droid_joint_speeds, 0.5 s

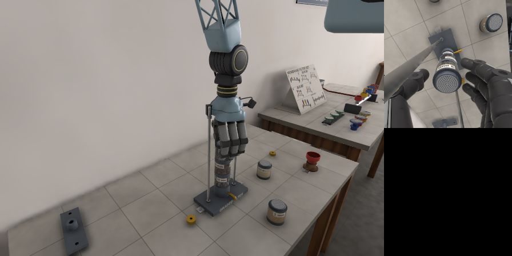R joints -15 66 -24 114 -95 -22 -66, 592 -61 211, 0 0 -100, -97 25 0, 75, tips 0 -51 176, 30 32 177, 0 47 178, -30 44 178. Torso joints 889. Base. Camera 107 344 568, 79 -46 -42, -51 -86 -2

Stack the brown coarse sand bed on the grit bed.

[-0.02, -0.04, -0.02, 0.03, -0.04, -0.01, 0.03, 0.54, 0.000, 0.010, 0.000, 0.000, 0.008, 0.001, 0.000, -0.006, 0.000, 0.000, 0.000, 0.000, 0.000, 0.000, 0.000, 0.000]
